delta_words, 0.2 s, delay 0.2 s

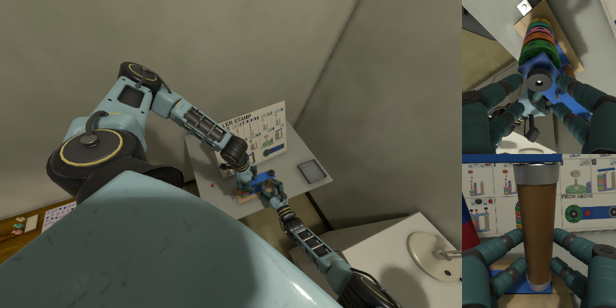R 178 715 280, -34 14 93, 94 0 35, 25, tips 19 -22 130, 19 20 130, -19 19 129, -19 -19 130. L 76 603 238, 30 95 -9, 27 0 96, 34, tips 19 25 131, 19 -25 131, -19 -25 131, -19 25 131. Base. Head 39 58. Camera 786, 0 85 53, 100 0 0

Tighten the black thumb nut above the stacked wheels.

R right 0 tipaway 0 close 15t500516495i500470484m501475489r501529485 L left 3 away 15 ccw 61 tipright 1 close 1t500500500i500500500r500500500 B500500500 E499500
